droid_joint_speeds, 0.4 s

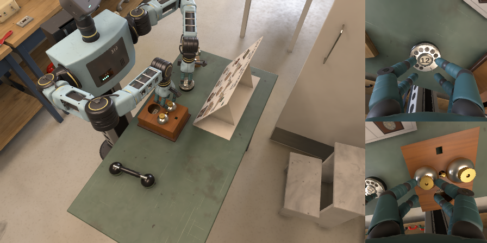R joints 101 1 -99 100 -81 80 8, 332 89 973, 0 0 -100, -1 -100 0, 33, tips 19 -24 131, 19 25 131, -19 25 131, -19 -24 131. L joints 93 90 -104 140 -92 83 -4, 292 278 930, -10 -8 -99, 58 -81 1, 34, tips 18 25 131, 19 -25 131, -19 -25 131, -19 25 131. Torso joints 709. Base. Camera 877 -399 1953, -36 39 -85, 78 62 -5

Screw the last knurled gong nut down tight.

[-0.07, 0.12, 0.03, 0.04, -0.07, 0.06, -2.24, 0.70, 0.000, 0.000, 0.000, 0.000, 0.000, 0.000, 0.000, 0.000, 0.000, 0.000, 0.000, 0.000, 0.00, 0.00, 0.00, 0.00, 0.00, 0.00, 0.00, 0.69, 0.000, 0.000, 0.000, 0.000, 0.000, 0.000, 0.000, 0.000, 0.000, 0.000, 0.000, 0.000, 0.000, 0.000, 0.000, 0.000]
